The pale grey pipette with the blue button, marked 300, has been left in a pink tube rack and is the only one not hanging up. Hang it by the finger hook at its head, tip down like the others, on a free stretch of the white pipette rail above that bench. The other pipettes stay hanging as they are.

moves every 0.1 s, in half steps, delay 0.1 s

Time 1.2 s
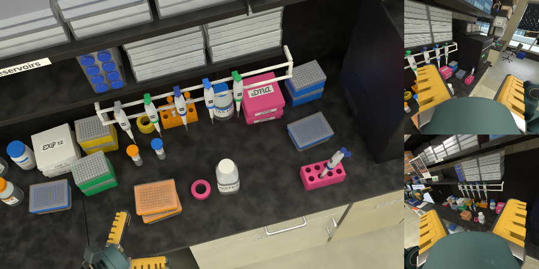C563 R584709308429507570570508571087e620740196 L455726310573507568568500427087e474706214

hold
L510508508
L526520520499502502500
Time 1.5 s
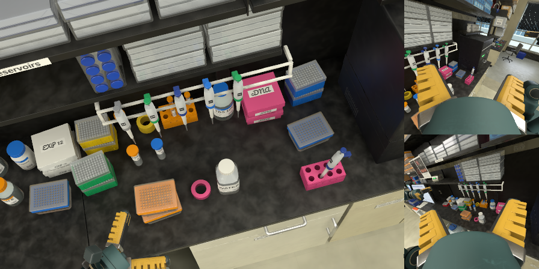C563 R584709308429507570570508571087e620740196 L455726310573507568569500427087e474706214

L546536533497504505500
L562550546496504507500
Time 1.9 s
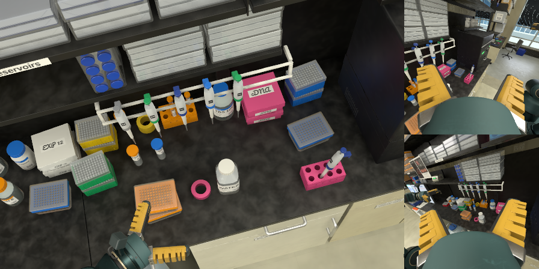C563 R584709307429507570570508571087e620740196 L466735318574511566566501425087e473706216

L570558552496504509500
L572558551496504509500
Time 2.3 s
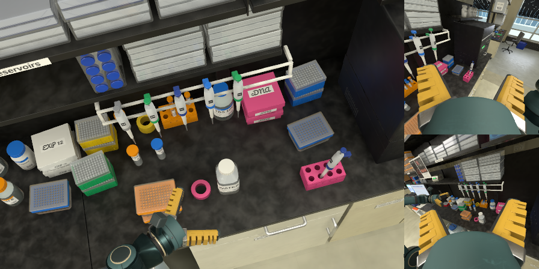C563 R584709307429507570570508571087e620740196 L482747330576517563564503423087e468706223

L570560554496504509500
L570558552496504509500
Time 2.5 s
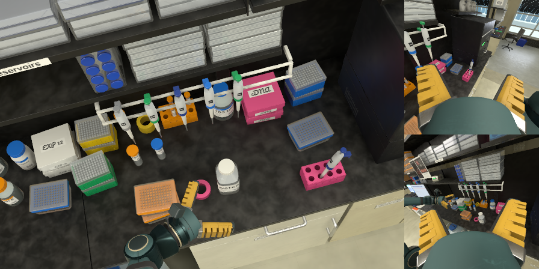C563 R584709307429507570570508571087e620740196 L489754335576521561562503422087e465706230

L570560552494504508500
L570562554494504508500
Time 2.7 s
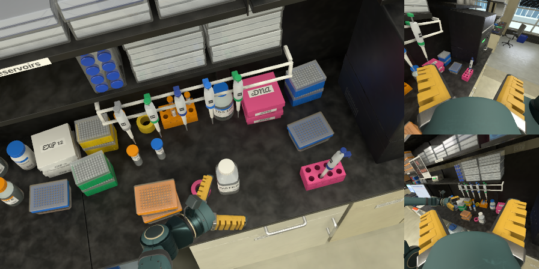C563 R584709307429507570570508571087e620740196 L497760341577524559560504420087e463706237

L568560552496504507500
L570560552496504507500
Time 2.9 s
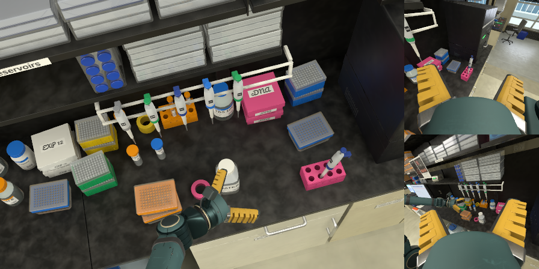C563 R584709307429507570570508571087e620740196 L504767347577527557559504419087e460708246

L570560552496502509500
L570560552498504509500
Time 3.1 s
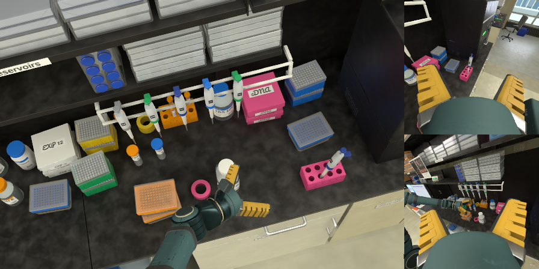C563 R584709307429507570570508571087e620740196 L512774352577530556557504418087e459710255

L568562552496504507500
L565562551496502507500
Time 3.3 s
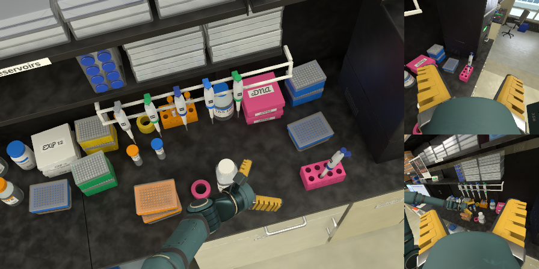C563 R584709307429507570570508571087e620740196 L519780358577533554556505417087e458713265

L568564552496504507500
L568564552496504507500
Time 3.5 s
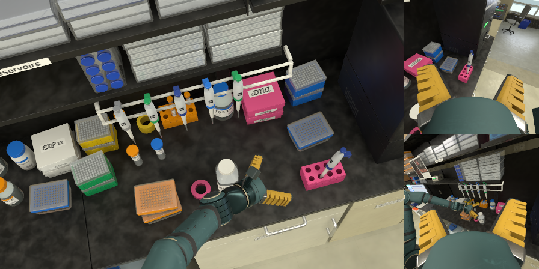C563 R584709307429507570570508571087e620740196 L526787363577537552554505416087e459716275

L570564552496504509500
L567564550496502509500
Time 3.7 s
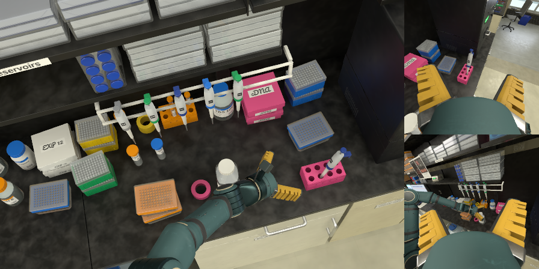C563 R584709308429507570570508571087e620740196 L534794369577540550553505415087e462721285

L565566549496504507500
L562568548498504507500
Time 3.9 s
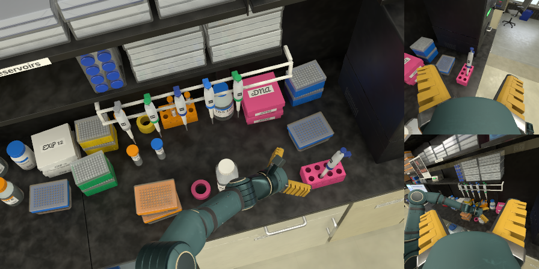C563 R584709307429507570570508571087e620740196 L541801374576543548551505414087e465726294

L565570549498504507500
L562570546496502507500
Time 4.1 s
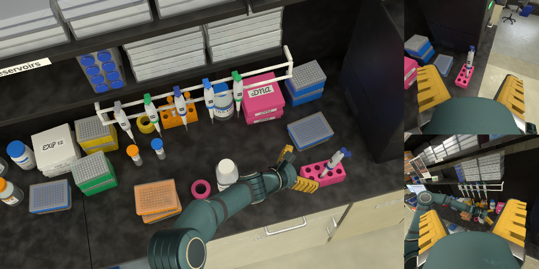C563 R584709307429507570570508571087e620740196 L548809379576545546549506413087e470732303

L554568541496502507500
L544560534498502507500
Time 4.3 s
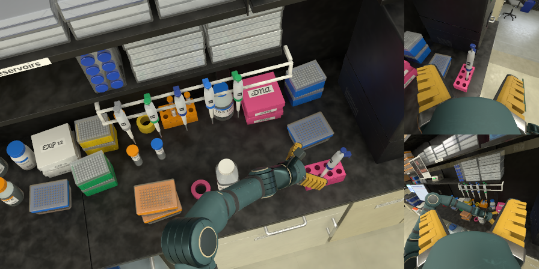C563 R584709308429507570570508571087e620740196 L555816384576548544548505412087e475739310

L534548526499502504500
L526538520
